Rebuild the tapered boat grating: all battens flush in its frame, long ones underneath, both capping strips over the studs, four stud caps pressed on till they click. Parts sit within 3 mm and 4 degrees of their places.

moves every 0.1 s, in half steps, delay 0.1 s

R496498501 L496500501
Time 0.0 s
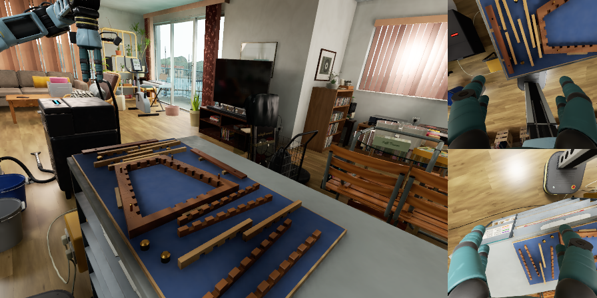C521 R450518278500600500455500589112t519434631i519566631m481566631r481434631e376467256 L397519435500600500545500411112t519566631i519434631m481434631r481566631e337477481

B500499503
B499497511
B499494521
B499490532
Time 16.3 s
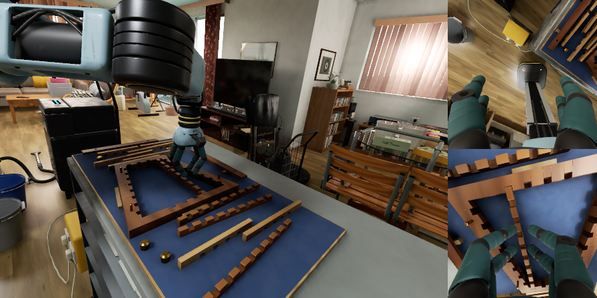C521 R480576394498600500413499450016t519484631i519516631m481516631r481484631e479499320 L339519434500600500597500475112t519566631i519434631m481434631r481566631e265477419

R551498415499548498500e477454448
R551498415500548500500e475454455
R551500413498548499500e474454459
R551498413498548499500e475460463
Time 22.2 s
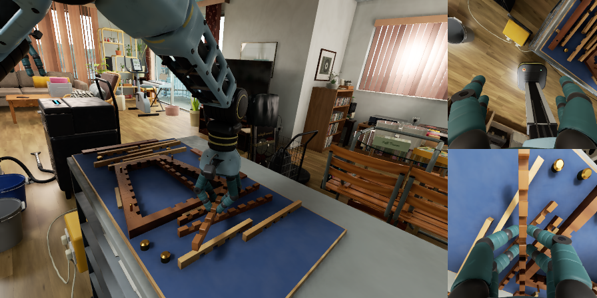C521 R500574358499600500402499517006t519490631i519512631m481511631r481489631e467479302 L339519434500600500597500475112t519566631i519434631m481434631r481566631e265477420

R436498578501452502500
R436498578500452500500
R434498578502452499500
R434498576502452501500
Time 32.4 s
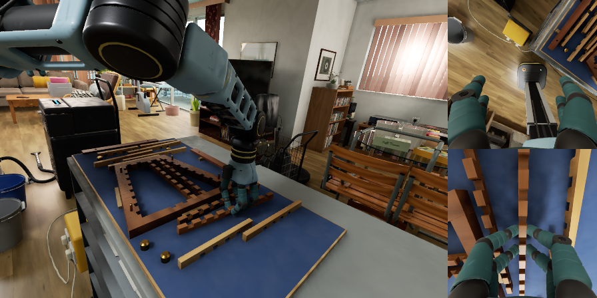C521 R516586370500600500558500419005t519490630i519512631m481511631r481489630e477494315 L339519434500600500597500475112t519566631i519434631m481434631r481566631e265477420

R477440506500516500500
R461450515500528500500
R446466521500538500500e495494489
R437482528500546500500e495496491
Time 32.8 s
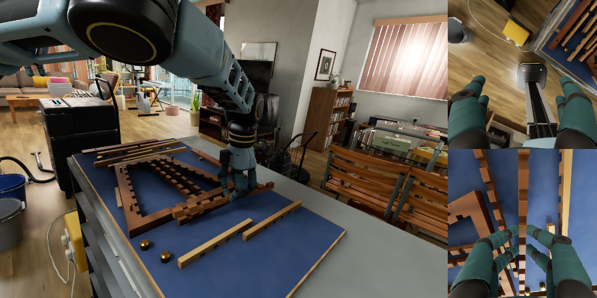C521 R513577371500600500552500415005t519490630i519512631m481511631r481489630e475490312 L339519434500600500597500475112t519566631i519434631m481434631r481566631e265477420

R431490527498548501500
R431496529498550501500
R429498528501550502500
R429498530501550502500
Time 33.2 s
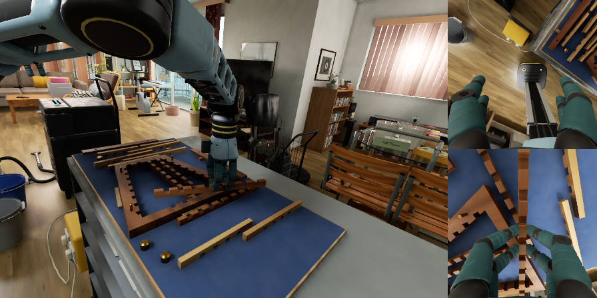C521 R502575376501600499527499404005t519490630i519512631m481511631r481489630e475489311 L339519434500600500597500475112t519566631i519434631m481434631r481566631e265477420

R429498528501550502500
R429498528500550500500
R429498528498550501500
R431498529498550501500
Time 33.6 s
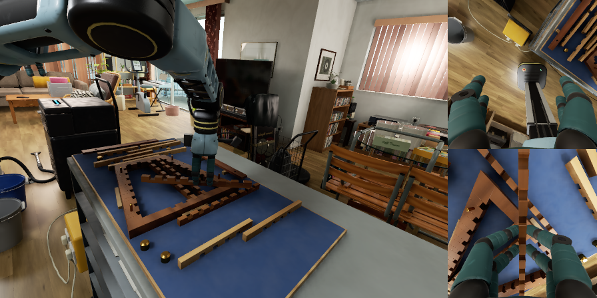C521 R489575382500600499495499400005t519490630i519512631m481511631r481489630e476490313 L339519434500600500597500475112t519566631i519434631m481434631r481566631e265477420

R431498529501552502500
R431498527501552502500
R429498528501550502500
R429498528500550500500
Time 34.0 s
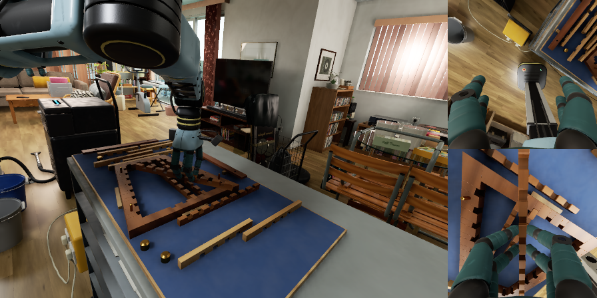C521 R479574386500600499469499405005t519490630i519512631m481511631r481489630e477492315 L339519434500600500597500475112t519566631i519434631m481434631r481566631e265477420

R429498530500550500500
R431498527500550500500
R435498526501546502500
R446502521501538502500
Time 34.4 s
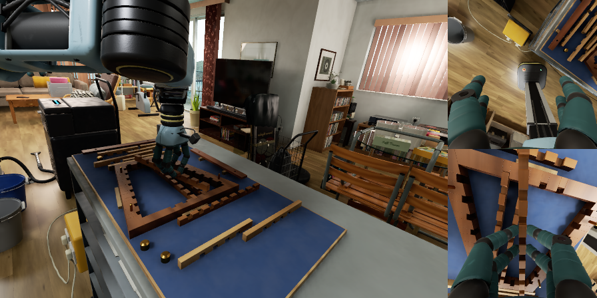C521 R468574391500600499443499418005t519490630i519512631m481511631r481489630e478497319 L339519434500600500597500475112t519566631i519434631m481434631r481566631e265477420

R463510515501526502500
R477518508500516500500t500517492i500472483
R488528501
R496528499500502500500
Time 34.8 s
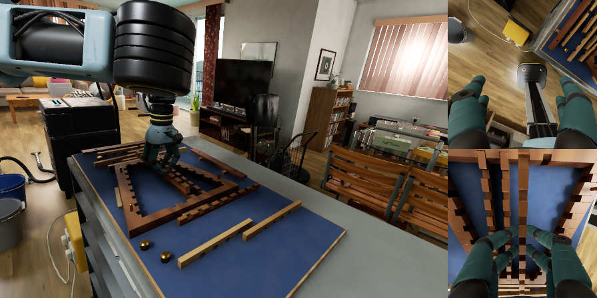C521 R461577394499600499428498430005t519490630i519511631m481511631r481489630e479502323 L339519434500600500597500475112t519566631i519434631m481434631r481566631e265477420

R498526499
R499518498
hold
hold
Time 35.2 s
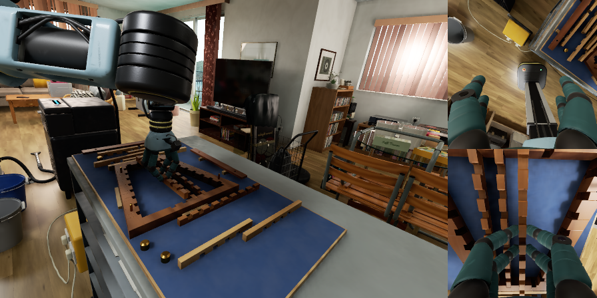C521 R460581394499600499428498430005t519490630i519511631m481511631r481489630e479504324 L339519434500600500597500475112t519566631i519434631m481434631r481566631e265477420

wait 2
R498500499
R498502499502502501500
R498504499
R498504499
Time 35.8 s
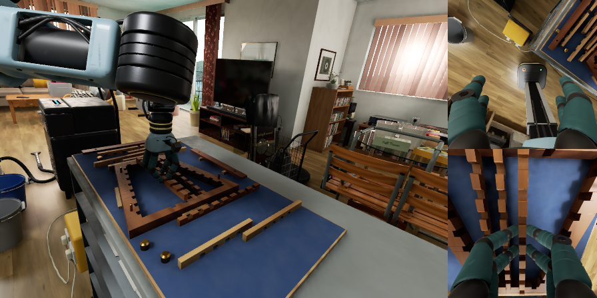C521 R460581394498600499428498430005t519490630i519511631m481511631r481489630e479504324 L339519434500600500597500475112t519566631i519434631m481434631r481566631e265477420

R498504499
R498506499
R499508498
R499510498
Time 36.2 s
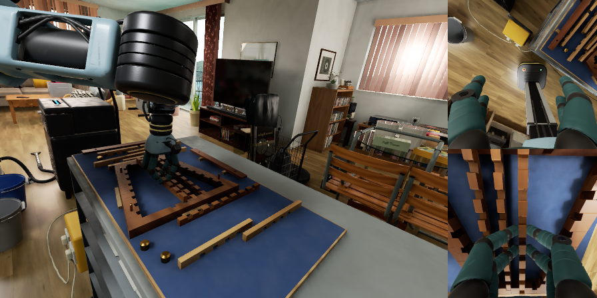C521 R460583394498600500428498431005t519490630i519511631m481511631r481489630e479504324 L339519434500600500597500475112t519566631i519434631m481434631r481566631e265477420

R499510498
R498510499
R498510499
R498512499
